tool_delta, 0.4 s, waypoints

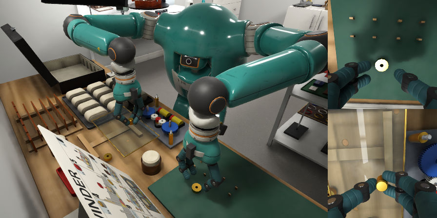R -112 428 559, 1 100 0, 76 -1 65, 6, tips 0 -15 144, 12 8 146, -12 7 146. L 80 434 330, 1 100 0, 64 -1 -76, 34, tips 0 26 146, 12 -25 147, -12 -25 147. Base. Camera 1291, 0 57 82, 100 1 0

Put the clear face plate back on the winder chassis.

R498508473500500500494t500527485i500478489m500478488 L500500500500500500501t500500500i500500500m500500500 B500500500
